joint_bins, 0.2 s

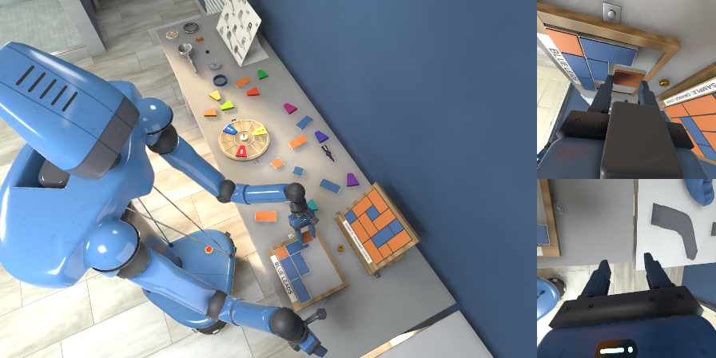R joints 17 34 105 0 -109 120, 635 -388 1008, 47 -15 -87, 57 -70 43, 59. L joints -12 27 93 23 -97 140, 618 8 903, 26 -46 -85, 87 50 0, 46. Torso joints 607. Base. Camera 514 -481 2178, -4 51 -86, 100 5 -2

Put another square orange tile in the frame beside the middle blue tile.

128 128 128 128 128 128 161 117 135 108 126 141 129 96 128 128 128 128
